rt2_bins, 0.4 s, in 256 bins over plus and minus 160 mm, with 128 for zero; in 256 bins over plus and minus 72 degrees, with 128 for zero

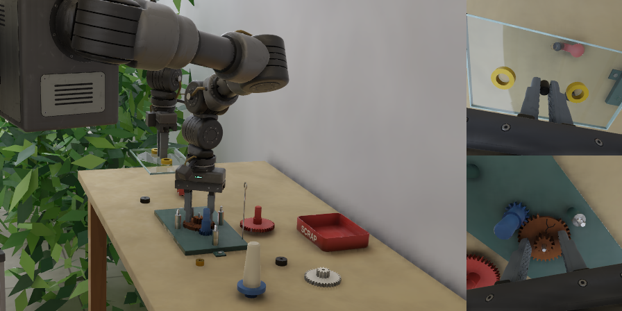R 433 13 33, 0 0 -100, -72 70 0, 40. L 499 313 109, 0 0 -100, -25 -97 0, 13. Base. Camera -437 -1348 627, 56 79 -26, 82 -56 5

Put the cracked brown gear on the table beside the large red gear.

0 128 128 128 128 128 128 255 128 128 128 128 128 128 255 128 128 128
